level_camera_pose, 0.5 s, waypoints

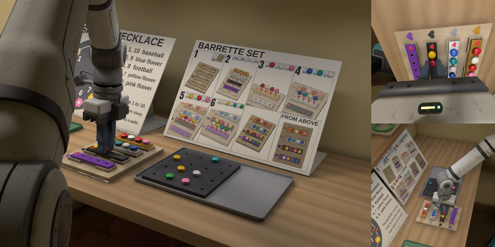R -160 379 940, -1 100 -1, 48 1 88, 16. Camera 419, 2 31 95, 100 -8 0
R460595485499600499548501588016

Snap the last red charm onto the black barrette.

R460594485499600499549501587029
